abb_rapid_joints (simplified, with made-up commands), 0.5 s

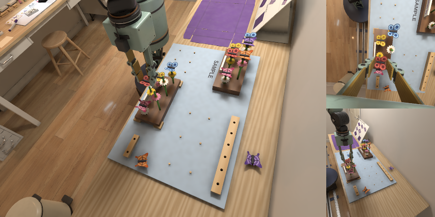R joints -12 32 112 0 35 -145, 717 139 1026, 2 0 -100, 39 92 1, 46. Torso joints 158. Base. Camera 1179 317 1531, -53 -17 -83, -7 99 -15
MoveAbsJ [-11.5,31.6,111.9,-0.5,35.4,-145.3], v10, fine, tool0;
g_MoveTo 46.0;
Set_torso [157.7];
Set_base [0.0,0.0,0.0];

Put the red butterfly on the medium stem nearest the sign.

MoveAbsJ [-11.5,32.8,113.1,-0.4,34.1,-148.5], v50, fine, tool0;
g_MoveTo 43.6;
